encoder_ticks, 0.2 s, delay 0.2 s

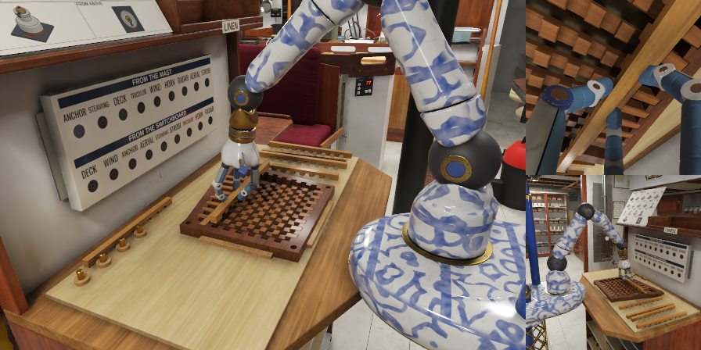R joints 15 25 17 112 -15 36 12, 518 -15 65, 15 -3 -99, 99 -1 15, 35, tips 0 -9 146, 29 17 146, -29 18 148. Torso joints 549. Base. Camera 143 677 487, 37 -83 -43, -92 -39 -2
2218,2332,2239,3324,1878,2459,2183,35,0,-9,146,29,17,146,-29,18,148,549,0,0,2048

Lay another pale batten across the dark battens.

2217,2337,2239,3324,1878,2460,2184,21,0,2,140,27,10,145,-26,10,146,549,0,0,2048
